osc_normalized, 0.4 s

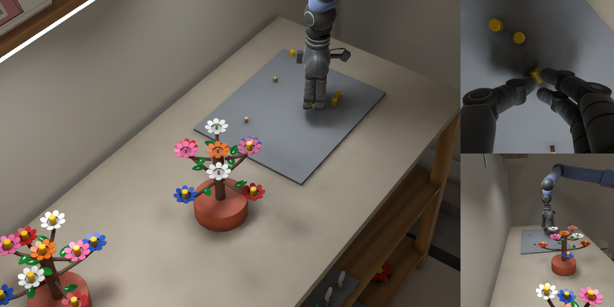R 693 -337 45, 0 7 -100, -32 94 6, 2, tips 0 -13 177, 15 13 178, -15 10 178. Base. Camera 306 1153 1390, 27 -65 -71, -93 -36 -3

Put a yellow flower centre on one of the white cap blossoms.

[-0.047, 0.065, 0.055, 0.232, -0.262, -0.213, 1.00, 0.000, 0.000, 0.000, 0.000, 0.000, 0.000, 0.000, 0.000, 0.000, 0.000, 0.000, 0.000]
